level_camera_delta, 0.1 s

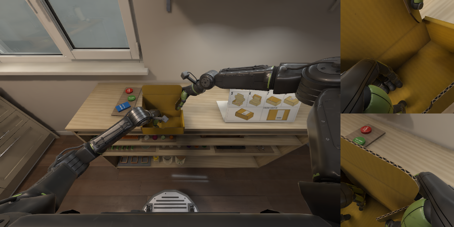R 37 436 450, -43 85 -29, -25 20 95, 35, tips 14 20 124, 22 70 125, 3 70 125, -12 70 121, -28 72 110. L -70 541 396, 11 99 1, -19 3 -98, 25, tips 14 -29 123, 21 -68 125, 4 -71 124, -12 -70 121, -27 -73 109. Base. Head 0 49. Camera 1407, 0 75 66, 100 0 0

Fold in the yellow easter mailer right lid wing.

R504504499491496498533t502479498i499516499m501513500r500512500l501512499 L498519496498499501501t501502501i500500500m499501501r500499500l500500500 B500500500
